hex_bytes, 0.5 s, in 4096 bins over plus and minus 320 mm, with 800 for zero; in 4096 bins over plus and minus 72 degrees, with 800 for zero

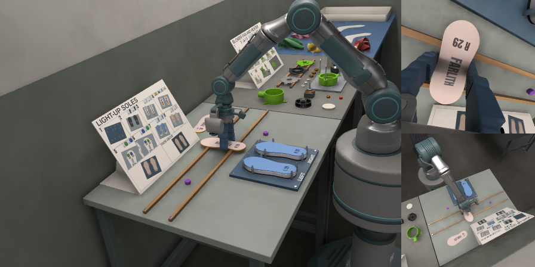R 17 769 1355, -6 99 -14, -41 -15 -90, 62. Base. Camera 1594, -5 46 89, 99 10 0

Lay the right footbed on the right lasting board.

9A783B6B28008008005EF800800800
